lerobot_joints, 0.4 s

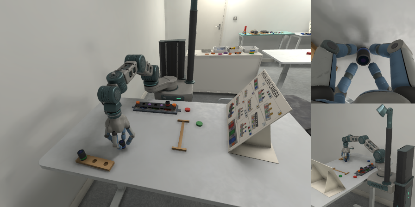R joints 42 -40 52 53 0 75 -101, 699 -131 43, 1 0 -100, -15 99 0, 42, tips 0 -31 158, 31 0 157, 0 31 157, -31 0 157. Torso joints 577. Base. Camera 1165 189 568, -82 -23 -52, -23 97 -7
{"j1.pos": 41.9, "j2.pos": -39.6, "j3.pos": 51.6, "j4.pos": 53.3, "j5.pos": -0.4, "j6.pos": 74.7, "j7.pos": -100.7, "grip.pos": 26, "thumb_x.pos": 0.0, "thumb_y.pos": -30.9, "thumb_z.pos": 157.7, "index_x.pos": 31.1, "index_y.pos": 0.0, "index_z.pos": 157.5, "middle_x.pos": 0.0, "middle_y.pos": 30.5, "middle_z.pos": 157.2, "ring_x.pos": -30.7, "ring_y.pos": 0.0, "ring_z.pos": 157.2, "t1.pos": 577.1, "forward.pos": 0.0, "left.pos": 0.0, "turn_left.pos": 0.0}

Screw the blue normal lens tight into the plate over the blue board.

{"j1.pos": 41.9, "j2.pos": -39.6, "j3.pos": 51.6, "j4.pos": 53.3, "j5.pos": -0.4, "j6.pos": 74.7, "j7.pos": -100.7, "grip.pos": 17, "thumb_x.pos": 0.0, "thumb_y.pos": -22.3, "thumb_z.pos": 158.0, "index_x.pos": 23.2, "index_y.pos": 0.0, "index_z.pos": 157.5, "middle_x.pos": 0.0, "middle_y.pos": 24.2, "middle_z.pos": 157.2, "ring_x.pos": -24.5, "ring_y.pos": 0.0, "ring_z.pos": 157.2, "t1.pos": 577.1, "forward.pos": 0.0, "left.pos": 0.0, "turn_left.pos": 0.0}
